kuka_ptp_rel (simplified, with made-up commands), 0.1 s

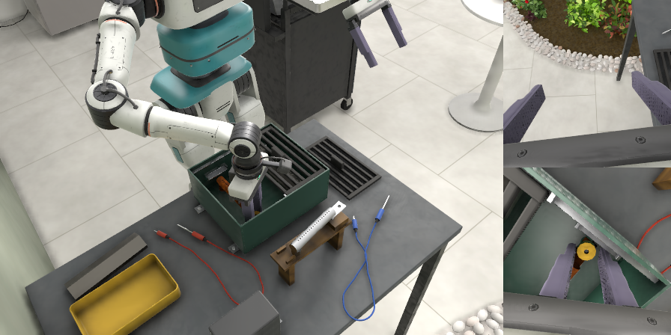R joints 73 45 -87 81 -101 80 13, 524 -286 827, 0 0 -100, 40 -92 0, 34. L joints 17 57 -12 135 -137 86 41, 482 303 991, 67 -2 -75, -3 -100 0, 128. Torso joints 386. Base. Camera 1049 -706 1718, -53 43 -73, 69 72 -7

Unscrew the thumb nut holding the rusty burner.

R: PTP_REL {A1 0.16, A2 0.08, A3 0.07, A4 0.21, A5 0.08, A6 0.21, A7 0.09}
R: GRIP(39.4)
